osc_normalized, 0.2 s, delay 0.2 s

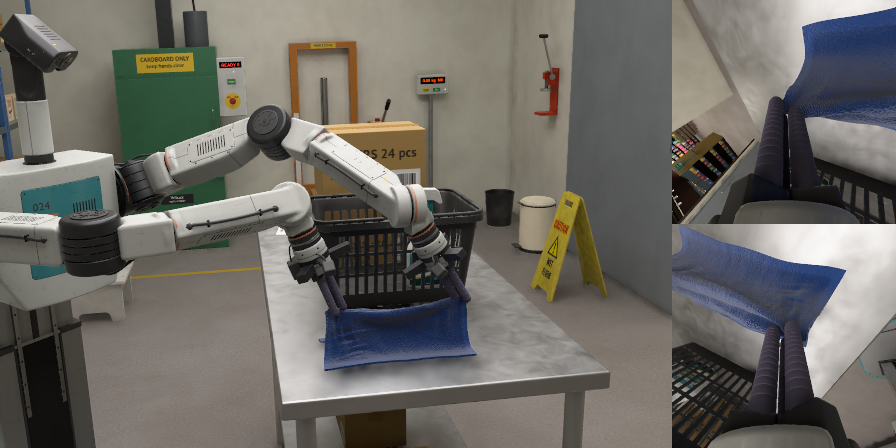R 646 284 105, 26 25 -93, 29 -94 -17, 9. L 840 480 106, 36 35 -86, -60 -62 -50, 9. Camera 1529 -861 668, -59 77 -25, 80 60 -3

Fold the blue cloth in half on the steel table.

[-0.014, -0.154, 0.177, -0.061, -0.090, 0.185, 0.91, -0.181, -0.019, 0.183, -0.052, -0.075, 0.196, 1.00]
